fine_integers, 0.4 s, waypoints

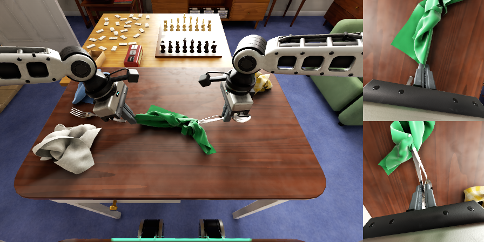R 424 -139 851, 0 1 -100, 100 10 0, 9. L 414 152 848, 0 -32 -95, -100 0 0, 2. Base. Head 0 54. Camera 113 0 1259, 58 0 -81, 0 -100 0
42365,-13908,85090,-21053,-23192,-155,857,41392,15197,84762,20462,-20423,3349,167,0,0,0,2,9497

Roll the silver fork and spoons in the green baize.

42409,-14261,85020,-21089,-23253,50,0,41477,15509,84745,20437,-20518,3241,0,-9,0,1,22,9517
